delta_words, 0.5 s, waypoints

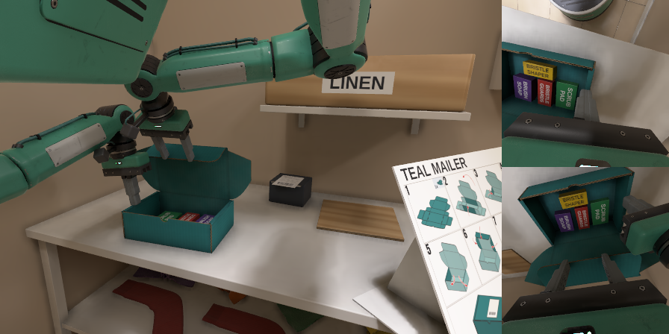R -179 165 720, 14 86 49, -96 0 28, 60. L -297 289 729, 14 99 1, -95 13 27, 0. Base. Camera 377, 0 26 97, 100 -2 0

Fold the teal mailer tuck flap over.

R right 14 down 1 away 2 tipaway 6 tipleft 2 close 41 L left 4 away 1 tipaway 0 open 2 B500500500
